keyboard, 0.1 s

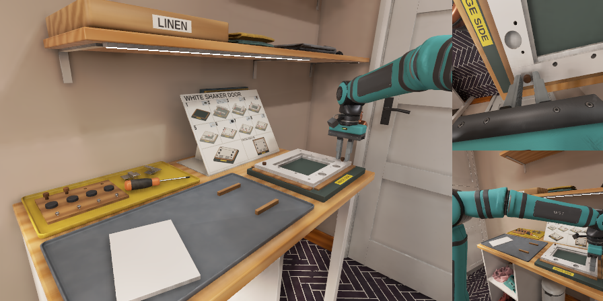R 425 296 888, 0 100 0, -70 0 71, 20. Base. Camera 352, 0 30 95, 100 -1 0

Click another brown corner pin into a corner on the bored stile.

> r1 z6
